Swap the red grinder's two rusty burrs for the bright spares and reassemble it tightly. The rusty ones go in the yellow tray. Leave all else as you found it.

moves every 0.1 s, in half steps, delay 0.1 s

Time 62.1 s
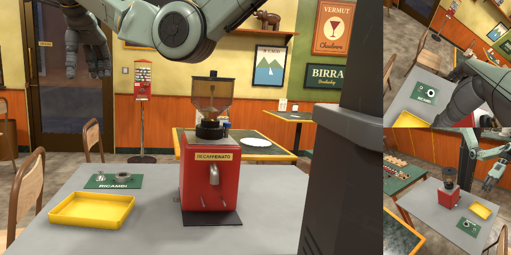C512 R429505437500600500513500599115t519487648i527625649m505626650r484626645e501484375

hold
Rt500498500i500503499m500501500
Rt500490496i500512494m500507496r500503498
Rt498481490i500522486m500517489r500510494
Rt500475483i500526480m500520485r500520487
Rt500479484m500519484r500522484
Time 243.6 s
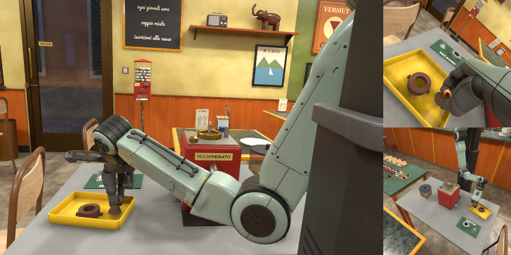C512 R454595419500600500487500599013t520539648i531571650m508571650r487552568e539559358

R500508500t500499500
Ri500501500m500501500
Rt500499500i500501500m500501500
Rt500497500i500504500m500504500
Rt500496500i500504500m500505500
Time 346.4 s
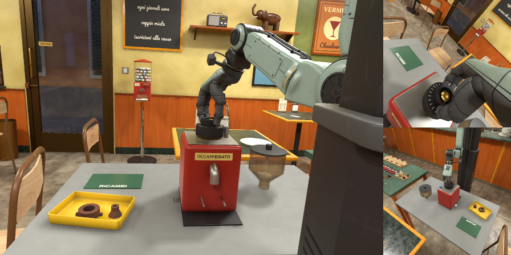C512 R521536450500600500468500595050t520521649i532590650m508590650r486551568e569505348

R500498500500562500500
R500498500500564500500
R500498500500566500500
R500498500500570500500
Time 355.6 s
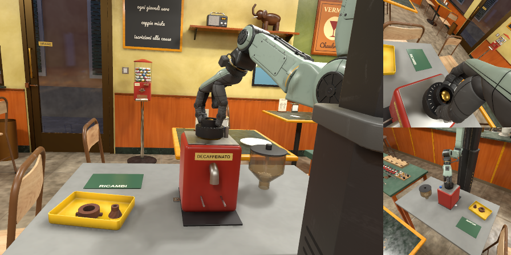C512 R521536449500600500447500585049t519522649i531590650m508590650r487550569e569505349

R500498500502562499500
R500498500501562497500
R500498500499562498500
R500498500500564500500
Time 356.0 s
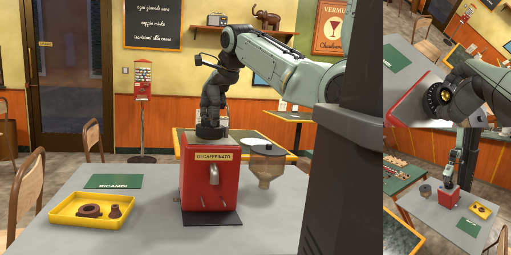C512 R521536449500600500492500600049t520522649i531590650m508590650r487552568e568505349

R500498500500568500500
R500498500500570500500
R501498502500574500500
R501498502498582501500
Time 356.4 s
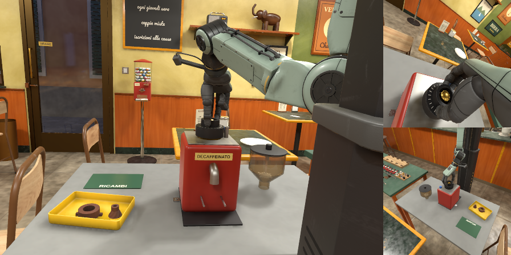C512 R521536449500600501543500590049t520522649i531590650m508590650r487552568e561504356

R500498500498572501500t501515498i499492499m500493499
R500498500499538498500t500503500i500499500m500499500
Rt500499500i500501500m500501500
hold
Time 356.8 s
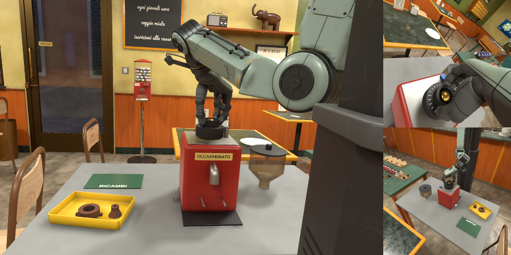C512 R521536450500600501575499566051t519520649i532590650m508590650r487552568e555502363

R502500499498484501500t501500500i500501500m500501500
R500502500498452501500i500501500m500501500
R500502500500426500500t500497500i500504500m500504500
R502500499501420502500t500496500m500504500
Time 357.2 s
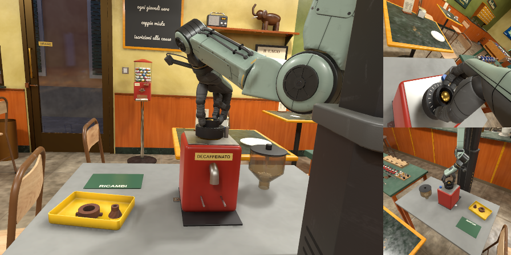C512 R521536450500600500564500577054t521519649i532592650m508592650r487552568e558503360

R504498499501424502500
R502500499503428501500t499499500m500501500r500498505
R500502500503432501500t499501500i499500500r500497508
R498500501500436500500r500497508
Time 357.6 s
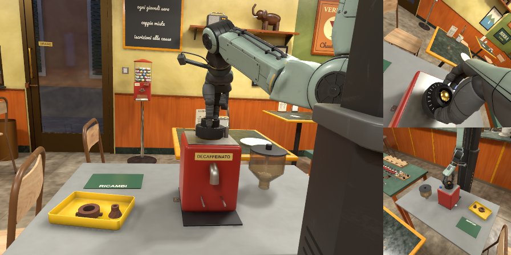C512 R521536449500600500505500600061t520515649i532596650m508596650r487551570e568505349

R500500500500438500500r500499506
R501500497501438502500r500500504
R501500497501438502500r500500503
R500500500501438502500
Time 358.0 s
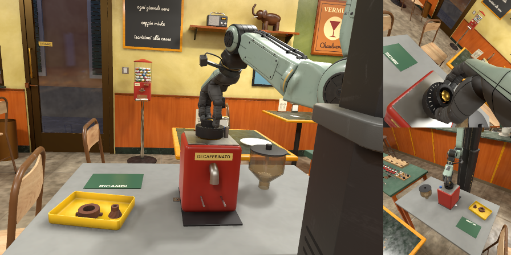C512 R521536449500600500458500591060t520516649i531595650m508596650r487549578e569505348

R501500502500438500500
R501500502500436500500
R500500500498434501500
R500500500498428501500
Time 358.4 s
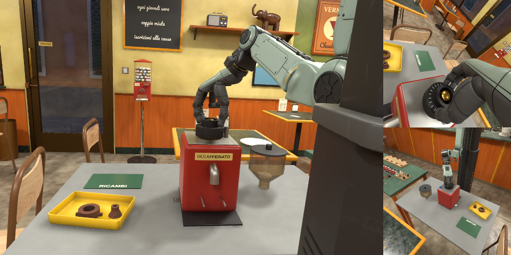C512 R521536449500600501420500560060t520516649i531595650m508596650r487549579e567504356

R501500502500422500500
R501500502499416498500t500503500i500496500m500496500
R500500500497410499500t500507500i500493500m500493500
R500500500497422499500t500510500i500490500m500490500
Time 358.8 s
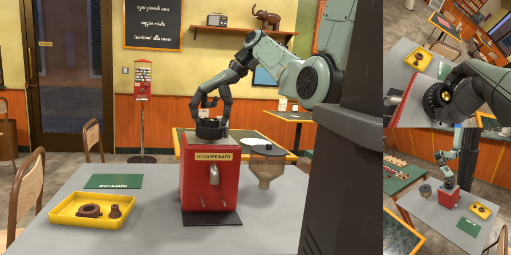C512 R521536449500600501400500504057t520518649i531594650m508594650r487549579e565501374

R501498502497458499500t500511500i500494500m500500499
Rt499506499i500497499m500497499
R502500499500498500500t499515497i499493498m500493497r500500497
R502500499500500500500t501523495i499488498m500487497
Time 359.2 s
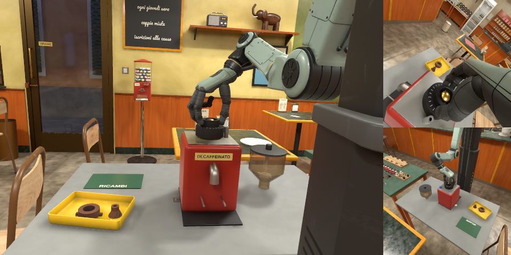C512 R521536449500600500403500476052t520521649i531591650m508592650r487549579e564499380

Ri499488498r500500496
R500500500500516500500t501523495i499486498m500486497r500500497
R500500500500552500500r500500497
R502500499500582500500m499487497r500500497
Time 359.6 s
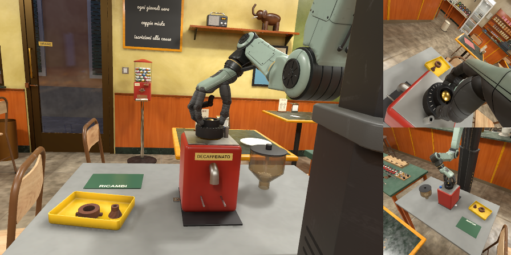C512 R521536450500600500401500486050t520521649i532590650m509591650r487549575e565500375

R502500499500588500500t501524495r500501497
R500500500500586500500
R500500500502578499500r500501497
R502498499502570499500
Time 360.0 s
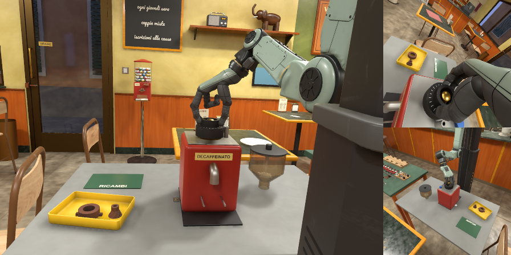C512 R521536449500600499413500549050t519522649i532590650m508591650r487550572e567504357

R502498499500566500500t502524495r500501497
R502500499500564500500
R502498499501564497500
R502498499501564497500t502524495i498487497r500501499
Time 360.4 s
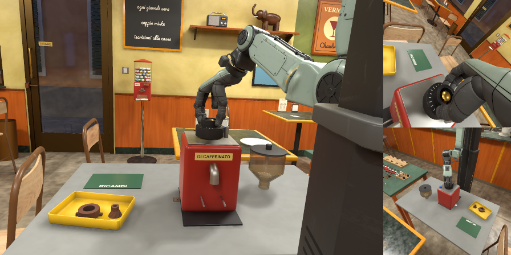C512 R521536449499600500447500585050t520522649i532590650m508591650r487551568e569505348

R502500499500562500500
R502498499500562500500
R502498499500562500500
R502498499500564500500
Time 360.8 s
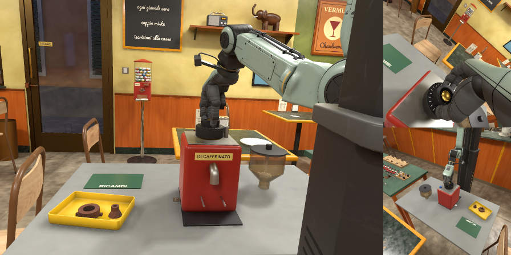C512 R521536449500600500492500600050t520522649i531590650m508591650r487551568e568505348

R502498499499568498500
R502498499499570498500
R502498499500574500500
R502498499498582501500
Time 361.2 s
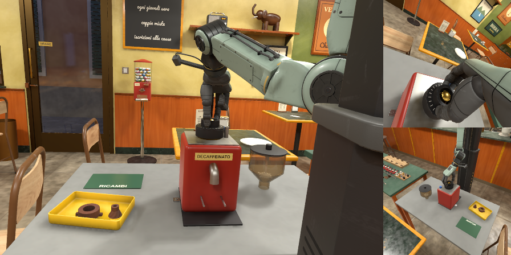C512 R521536449500600501543499590050t521521649i531590650m508591650r487551568e561504356

R502498499498572501500t500515498i499492499m500492498
R502498499500538500500t500503500i500499500m500499500
Rt500499500i500501500m500501500
hold
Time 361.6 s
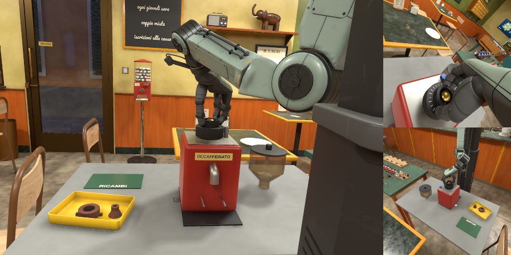C512 R521536450500600500575500566051t521520649i531590650m508591650r487551568e555502363

R502500499500484500500i500501500m500501500
R500502500500452500500t499500500i500501500m500501500
R500500500500426500500t499497500i500504500m500504500
R502498499500420500500t499496500i500505500
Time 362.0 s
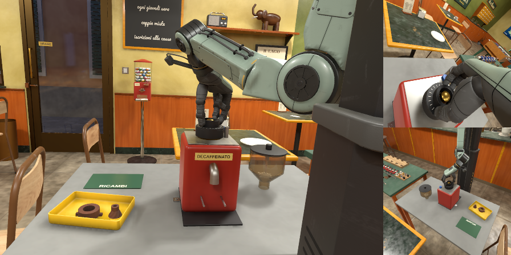C512 R521536450500600500558500582055t521519649i532592650m508593650r487551568e561504357

R502498499500424500500t500497500i500503500r500500501
R500500500501428502500t499500500r500498505
R498500501503432501500i499499500r500499506
R498500501503436501500r500499506
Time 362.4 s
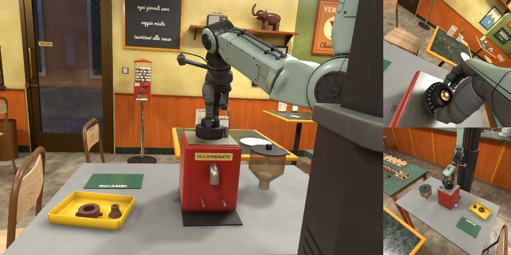C512 R521536449500600499505501600061t520516649i532596650m508596650r487550570e568505349

R500500500501438502500m500499500r500499506
R502498499501438502500r500499505
R502500499501438502500r500499504
R500500500500438500500
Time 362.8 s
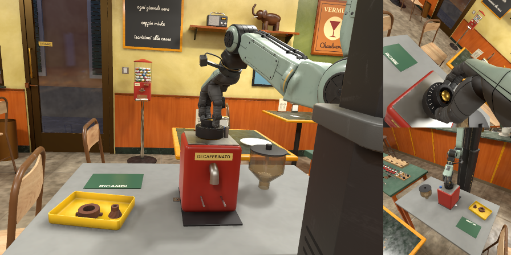C512 R521536449500600500464500593060t520517649i531595650m508595650r487549577e569505348

R500500500500436500500
R501500502500436500500r500500501
R501500502498434501500
R500500500498428501500
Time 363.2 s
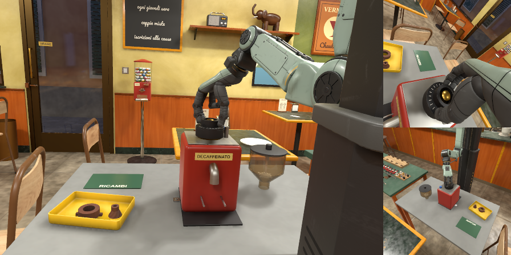C512 R521536449500600501424500565059t520517649i531595650m508595650r487549579e568505354

R500500500500422500500
R501500502500416500500t500503500i500497500m500496500
R501500502497410499500t500507500i500493500m500493500
R500500500497422499500t499510500i500490500m500490500
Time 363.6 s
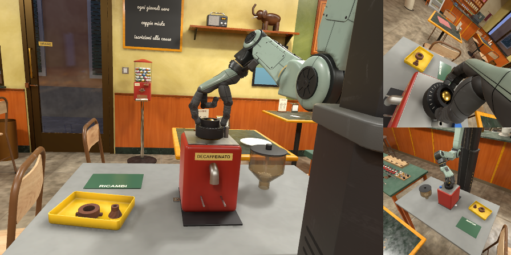C512 R521536449500600501400500504057t520518649i531594650m508593650r487549580e565501374

R500498500497456499500t499512500i500497500m500500499
Rt500507498i500497499m500497498r500500499
Rt501515497i499493498m500493497r500500496
Rt502523495i499488498m499487497
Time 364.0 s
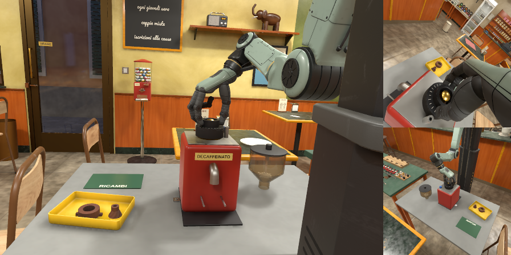C512 R521536450500600500403500475052t519521649i531592650m508592650r487549579e564499380

R500498500500516500500r500500496
R500498500500552500500t502523495i499487498m500487497r500500497
R501498497500582500500t502524495r500500497
R501498497500588500500r500500497
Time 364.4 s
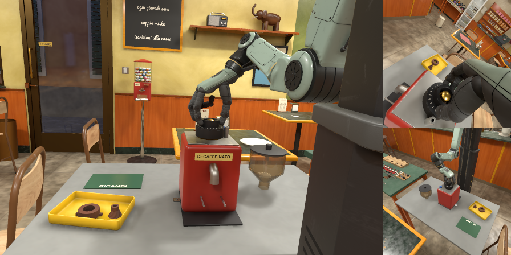C512 R521536450500600500400500501050t520522649i531591650m508590650r487549574e566502370

R499498498502582499500r500501497
R500498500502576499500
R502498499502572499500r500501497
R500498500502568499500
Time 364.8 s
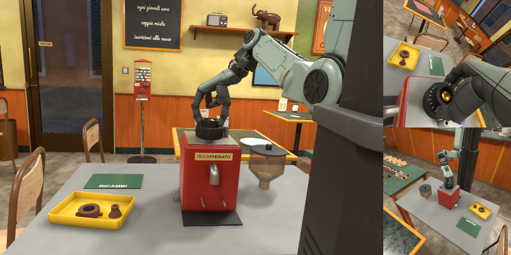C512 R521536450500600499419500559050t520522649i532591650m508590650r487550571e568504355

R500498500502564499500r500501497
R500498500500562500500
R500498500500562500500
R500498500502564499500
